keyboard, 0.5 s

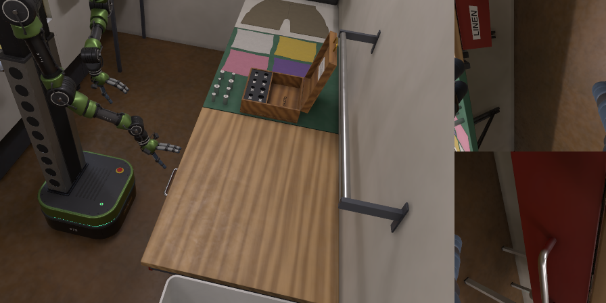R -154 1390 1293, 86 48 -19, 47 -88 -11, 126, tips 0 -76 146, 12 86 142, -12 87 141. L -448 1255 1583, 69 70 -19, -67 72 18, 121, tips 0 70 147, 12 -68 148, -12 -68 148. Base. Camera 2128, 6 71 70, 100 -9 0

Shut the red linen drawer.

R> a66 r33 w7 i1 j4 thumb 0 1 0 index 0 -11 5 middle 0 -12 5 L> z5 thumb 0 2 -2 index 0 -5 -2 middle 0 -4 -2
